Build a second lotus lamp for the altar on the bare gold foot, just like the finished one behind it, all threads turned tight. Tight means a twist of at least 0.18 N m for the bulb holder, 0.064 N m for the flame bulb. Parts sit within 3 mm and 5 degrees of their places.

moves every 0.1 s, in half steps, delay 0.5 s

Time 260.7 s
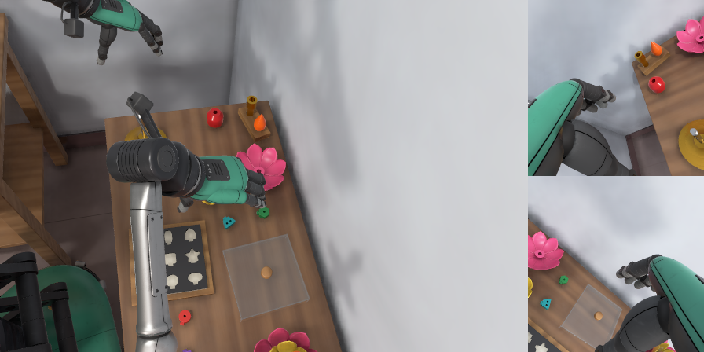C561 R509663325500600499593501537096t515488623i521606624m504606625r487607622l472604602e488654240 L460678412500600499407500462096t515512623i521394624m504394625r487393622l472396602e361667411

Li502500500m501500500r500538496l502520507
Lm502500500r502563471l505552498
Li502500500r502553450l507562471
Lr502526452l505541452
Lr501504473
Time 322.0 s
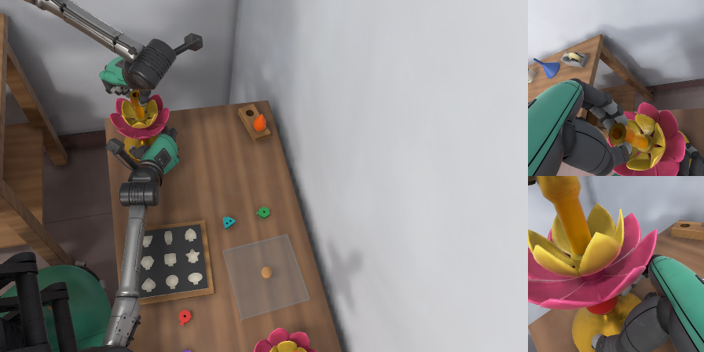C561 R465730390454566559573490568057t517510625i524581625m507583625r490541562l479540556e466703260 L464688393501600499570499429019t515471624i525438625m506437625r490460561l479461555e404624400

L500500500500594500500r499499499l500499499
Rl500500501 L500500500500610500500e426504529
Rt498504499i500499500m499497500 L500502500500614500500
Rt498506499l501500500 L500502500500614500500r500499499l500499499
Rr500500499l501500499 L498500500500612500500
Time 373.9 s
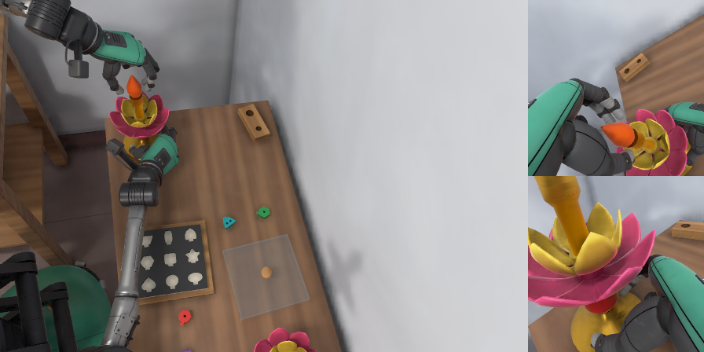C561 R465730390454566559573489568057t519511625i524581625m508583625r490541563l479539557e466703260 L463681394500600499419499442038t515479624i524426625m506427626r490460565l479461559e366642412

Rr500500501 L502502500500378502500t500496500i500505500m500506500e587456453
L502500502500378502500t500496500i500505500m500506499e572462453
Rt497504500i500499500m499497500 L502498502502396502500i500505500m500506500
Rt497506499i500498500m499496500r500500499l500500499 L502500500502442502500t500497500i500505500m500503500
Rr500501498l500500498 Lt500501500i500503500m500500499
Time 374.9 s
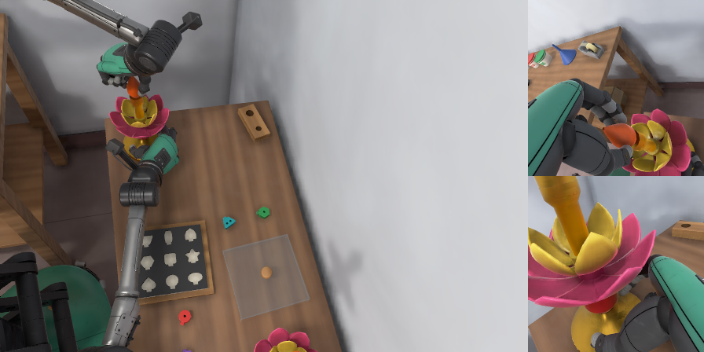C561 R465730390454566559573489568056t519511625i524580625m508583625r490541561l479540555e466703260 L464681394500600500582500443025t515474624i524434626m507434626r490460566l478461559e404622398

L500504500500618500500t501490498i499506498m499507498l500500498
Rr500500502l500499502 L500504500500622500500t501489497i499507498r500500497l500500498e411518536
L500504498500622500500r500500497l500499498e402548545
Rt497502500 L500504498500622500500l500499498
Rt497503500i500499500m499497500 L500504500500622500500r500499497l500499498e392598541
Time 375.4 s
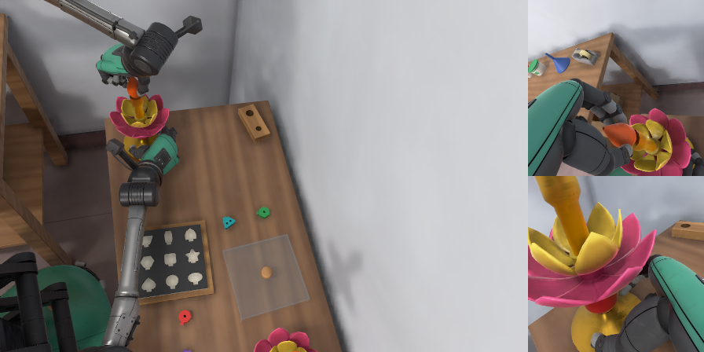C561 R465730390454566560573489568057t519510624i524581625m508583625r490541561l479540555e466703260 L464681393500600499562499421023t515473624i524435625m507435625r490460563l479461557e399620400

Rt497505500r500500499l501501499 L498504500500622498500
Rt497506500i500498500m499496500r499500498l501501498 L498504502498618498500l500499498
Rr499500497 L498504500498616500500
Rt497505500m498497500r500501498l500500498 L500504502500612500500t500490497r500499499
Rt497503500i500501500m498498500l500500499 L500504502498608498500
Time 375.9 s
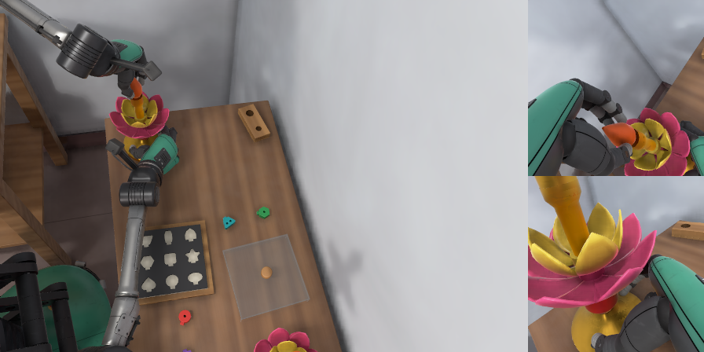C561 R465730390454566560573489568057t518510624i524581625m507583625r490541563l478539557e466703260 L464681394500600499458499409022t516472624i524434625m506435626r490460559l479460553e374634411

L500502502498606500500
Rt497502500i500502500r500500501l500500501 L500502502498606500500t500490498r499498499
Rr500499502l500500502 L500502502498610500500e542470503
Rt497503500 L499502504498616500500
Rt497506499i500498500m499497500l501500500 L500502502500620500500
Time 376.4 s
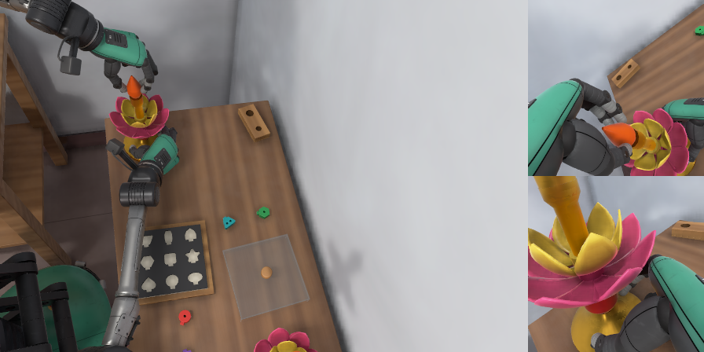C561 R465730390454566559573489568056t519510625i524579625m508583625r490541560l479540555e466703260 L463681394500600500400500492022t515472624i524435625m506435626r490459557l478459551e358649411

Rt497508499m499496500r500501498l501500498 L502502500498620502500e600462494
L502502500498592502500t496490497
Rr500501497l500501498 L500500500498544502500
Rt496505500m498497500 Lt492490497m501505498
Rt496504500i500501500r499500500
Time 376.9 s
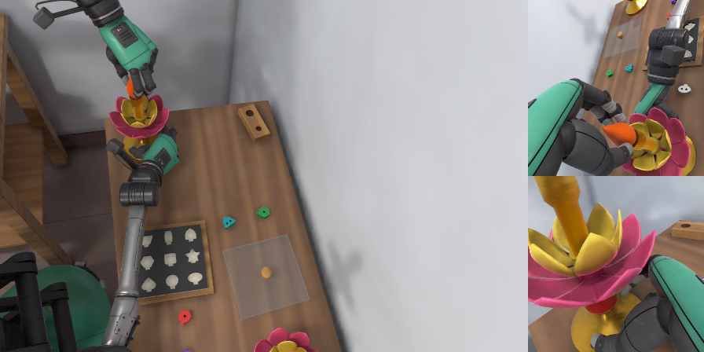C561 R465730390454566560573489568057t519510625i524581625m507583625r490541562l478540556e465703260 L464681394501600501439500579022t517472624i524434625m505436626r490457556l478458551e371642412

Rt496502500i500502500m498498501l500499501
Rm499499501r500499502l500499502 Lt498495499i500503499m500502499
Rt496502500r500499503l501499503 Lt501500500i500499500m499500500
L500502500500484500500t501501500m500499500
Rr500500502 L500502500500456500500t501502500i500498500m500498500
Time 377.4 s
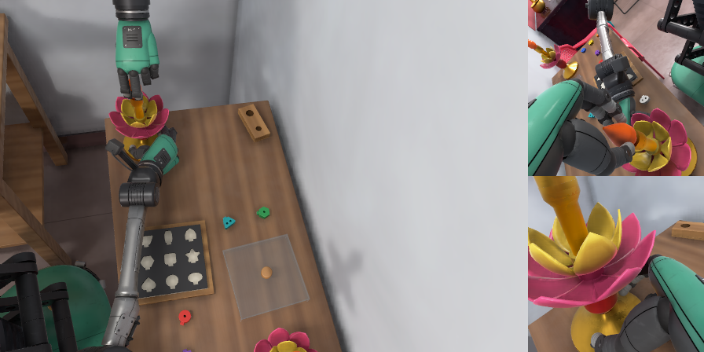C561 R465730390455566560573489568056t519510624i524579625m508583624r490542559l479541553e465703260 L464681394501600499487501599022t518473624i524435625m505437625r490457556l478458551e382639411

Rt496503500l500500501 L500500502500438500500t501502500i500498500m500497500e444512505
Rt496504500m498498500 L500500502500434500500t498500500i500499500m501499500r500501502l500501502
Ri500499500r500500499l500500499 L500500502500434500500i500504500r500503510l501503509
L500502502498434500500
Rr500500498 L502500500498450498500t499500500i500504500
Lt500496499i499501499m500503499l500500501
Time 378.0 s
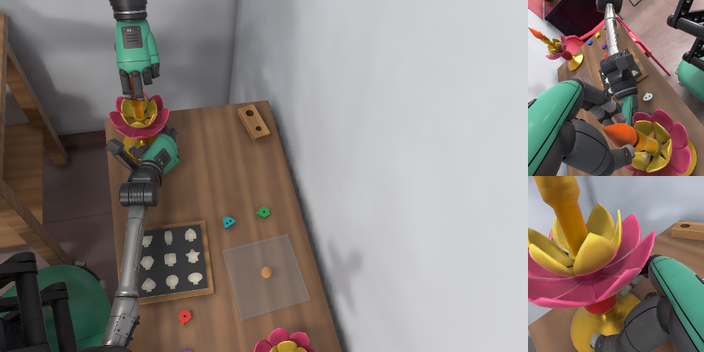C561 R465730390455566560573489567057t519510625i524581625m508582625r490541563l479540557e465703260 L464681394501600500467501594026t518475624i524433625m505435625r490457556l478458551e375641412

L502500502500494500500t500489498i499504499m500506498r500500498l500499498
Rt497503500m499498500 Lt501485496i499506498m500507497r500500497l501500497
Rt497502500i500501500r500500501 L502500502500526500500t501487497l501499497
L499500504502566500500t501487497i499506498m500507497r500500497l501499497e549474500
L501500504502592500500i499507498r500500497
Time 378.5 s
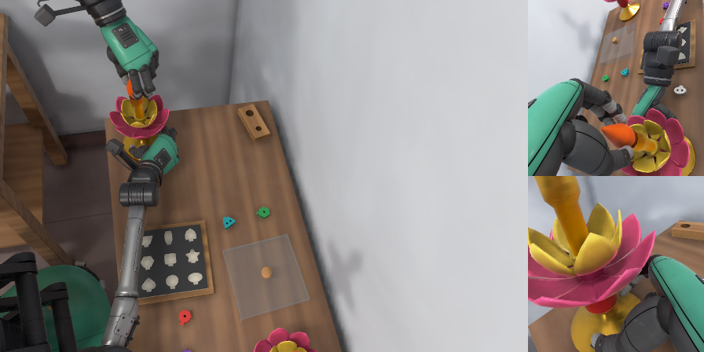C561 R465730390455566560573489568056t519510625i524580625m507583625r490541561l479540556e465703260 L464681394501600499424501565026t515476624i524435625m506434626r490460565l479462560e365645412

Rt496503500 L502500500500600502500t497487497i499508498m500507498l500500498
Rt496506500i500498500m499497501r500500499 L502500498498576502500t493486496i499510497m500508497r500499497l500500498e570476491
Rt496507499m499496500r500501498l500501498 L502500500498536500500t491484495i498510497m500509497l500500498
Rr500500497 Lt491483494r500499497l500499498
Rr500501498 Lt490483494m500507497l500499498
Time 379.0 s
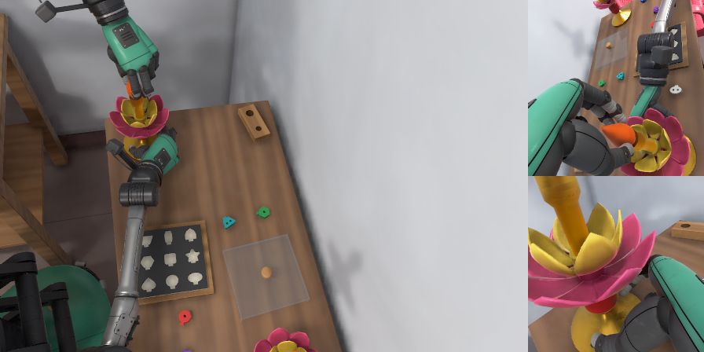C561 R465730390454566560573489568057t519510625i524581625m508583625r490541562l479540556e466703260 L464681394501600500447500585022t519472624i524435625m506435625r490460562l479460556e373641412

Rt496504500i500501500m499497500 Lt493484495i499508498
Rt496503500m499498500 Lt495492498i500504499m500504499
Rt496502500i500502500r500500502l501499501 Lt501500500i500499500m500501500r500500501l500501501
Rt496501500l501499502 Lt500501500m500499500
Rr500499503l500499502 Lt500502500i500498500m500498500
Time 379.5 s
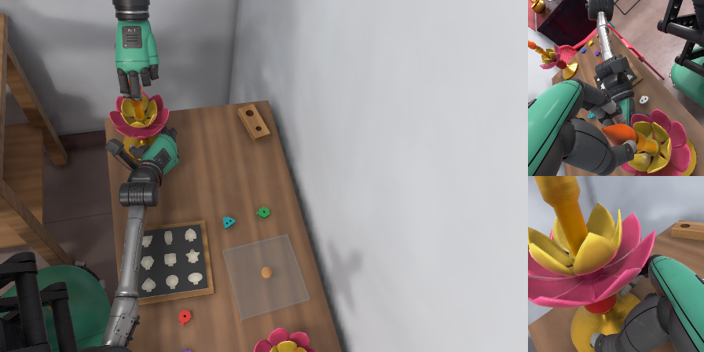C561 R465730390455566560573489567056t519511624i524579625m508583625r490541560l478541554e465703260 L463681394501600499486501599020t521472624i523436625m506437625r490459558l478460553e382638411

Rm498499501l500500502 Lt499502500i500498500m500498500
Rr500499502 Lt499503500i500497500m500497500
Rt496503500i500499500m498498501r500500501 Lt496506500i500494500m500493500r500500502l501500502
Rt496504500r500500499 Lt495504500
Rm499498500l500500499 Lt495503500i500496500r500501506l501501505
hold
R505504495t496503500i500501500m499499500 L500484502t498501500r500500504l500500504
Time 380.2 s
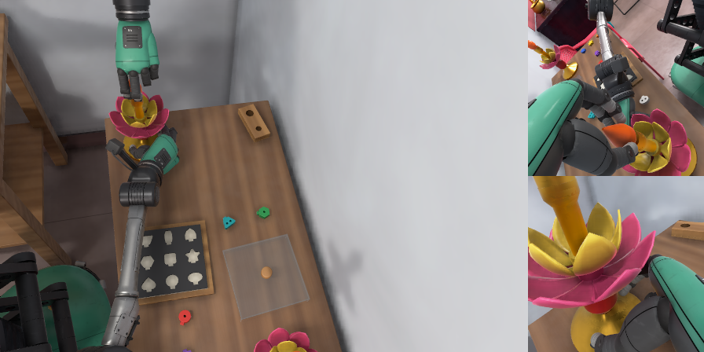C561 R465730390455566560573489568057t519510625i524581625m508583625r490541563l479540557e465703260 L464681394501600499487501599027t522475624i524433625m506433625r490459558l478460553e382638411

R510490487t496500500i500503500m499501501r500500502l501500501 L500460502r500500502l500500502
R527476470t496496500i500506500m499503500l500500502 L500436500t499500500r500500502
R543466448t498495500i500506500m499505500 L498420498502498500500t499501500i500499500m500498500
R554462432r500500502l500500502 L484432501502478500500t499506500i500493500m500493500e476484498
R559458426m500502500 L462460508500450500500t499508500i500491500m500491500e428508507
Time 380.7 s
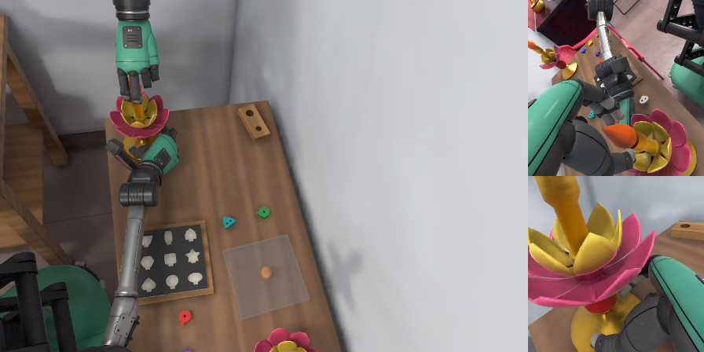C561 R465730390454566559573490568056t519511625i524580625m508583625r490541562l478540556e466703260 L464680394501600499487501599037t516480624i524427625m506427625r490460564l479461558e382638411

R556454430500498500500r500500502 L445484515498430500500t500507500
R551448435l500499501 L438494518500422500500
R541456446 L439500516500420500500
R531466458 L443500513498420500500
R518480475 L443500513498420500500
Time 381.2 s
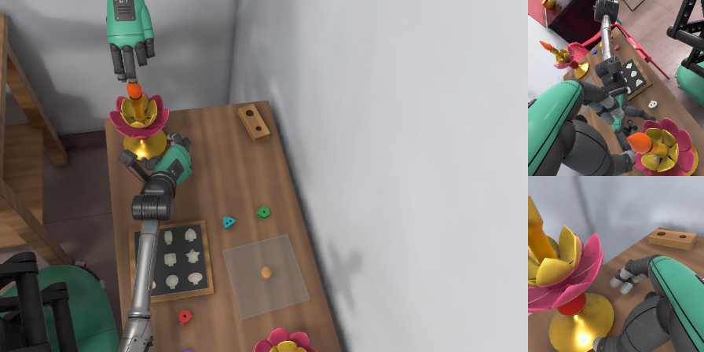C561 R477722376455567559573490567066t515507625i524587625m506587625r491540565l478540559e474699247 L460665395501600500470500595048t515484624i524421625m506421625r490460566l479461559e376636411

L443498513500422502500
L451500512500434502500
L464500508500452500500
L479500505500472500500
L491500503500488502500
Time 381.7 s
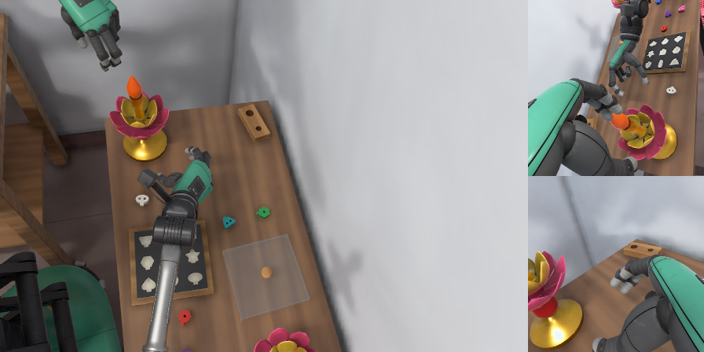C561 R487712364455567559573490567066t515507625i524587625m506588625r491540566l478539560e479692235 L444664399502600499414502551055t515488624i524418625m506418625r490460566l479461559e351654410

L500500500
hold
hold
hold
hold
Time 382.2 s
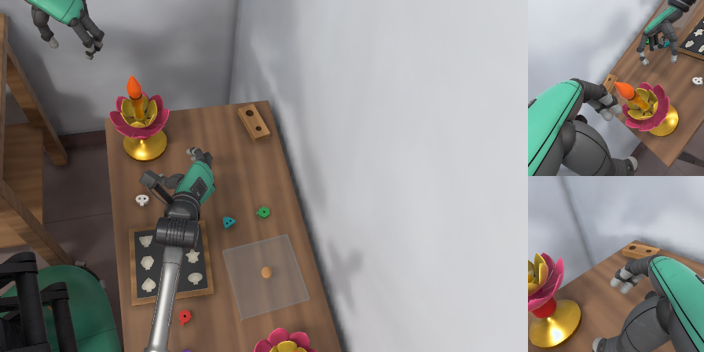C561 R487712363454567559573490568066t515507625i524587625m506588625r491540566l478539560e479691235 L436664401501600499401501515055t515488624i524418625m506418625r490460566l479461559e343663406

L498498500
hold
hold
hold
L500500498
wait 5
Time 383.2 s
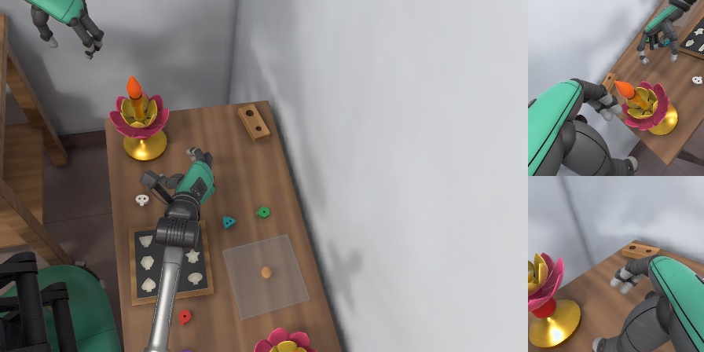C561 R487712364454567559573490568066t515507625i524587625m506588625r491540566l478539560e479691235 L436664401501600499401501516055t515488624i524418625m506418625r490460566l479461559e343663406

hold
hold
hold
hold
hold
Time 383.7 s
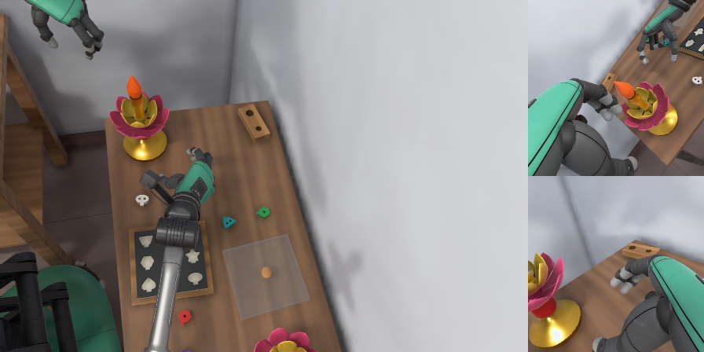C561 R487712364454567559573490568066t515507625i524587625m506588625r491540566l478539560e479691235 L436664401501600499401501516055t515488624i524418625m506418625r490460566l479461559e343662406

hold
hold
hold
hold
hold
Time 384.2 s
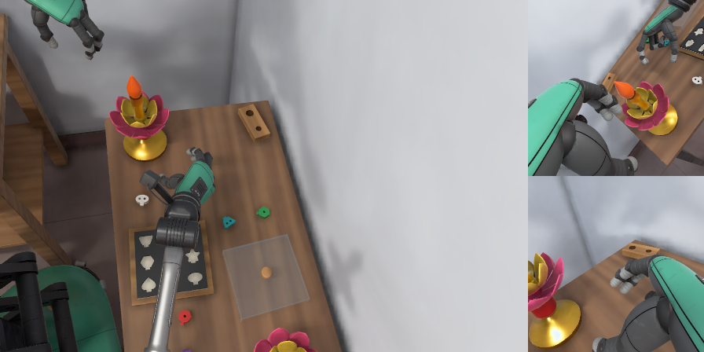C561 R487712364454567559573490568066t515507625i524587625m506588625r491540566l478539560e479691235 L436664401501600499401501516055t515488624i524418625m506418625r490460566l479461559e343662406

done
